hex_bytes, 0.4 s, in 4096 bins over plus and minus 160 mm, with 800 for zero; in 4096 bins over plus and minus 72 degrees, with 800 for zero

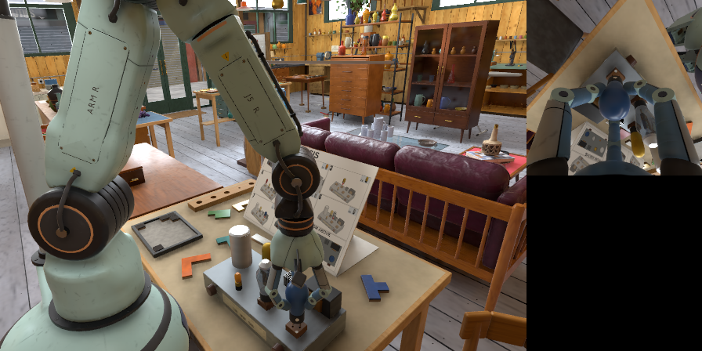R 41 436 455, 1 100 -2, -84 2 54, 31, tips 0 -22 145, 20 11 145, -22 13 146. Base. Camera 565, -2 38 92, 100 5 0

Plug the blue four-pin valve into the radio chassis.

81180B8127E87D180AE307FA7EF8057FE80F806800800800800800800
